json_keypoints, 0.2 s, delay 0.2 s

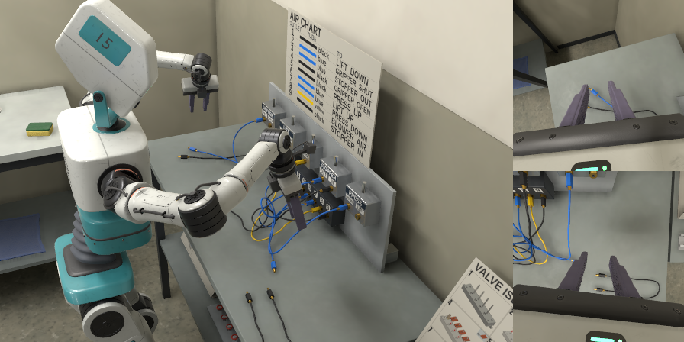R 480 -349 1080, 27 -4 -96, -14 -99 0, 45. L 466 480 1049, 7 50 -86, 99 -13 1, 39. Base. Camera -124 -1472 2010, 34 78 -52, 92 -39 1
{"right": {"points": [446.7, -344.9, 1195.0, 484.2, -316.9, 1079.8, 475.1, -381.7, 1079.7]}, "left": {"points": [457.5, 420.0, 1152.8, 495.5, 475.9, 1049.2, 436.5, 483.4, 1048.7]}, "base": [0.0, 0.0, 0.000]}

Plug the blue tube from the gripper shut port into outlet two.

{"right": {"points": [446.8, -345.0, 1194.7, 484.2, -317.0, 1079.4, 475.0, -381.8, 1079.3]}, "left": {"points": [470.2, 443.2, 1079.6, 477.2, 511.1, 976.0, 418.4, 487.4, 975.9]}}
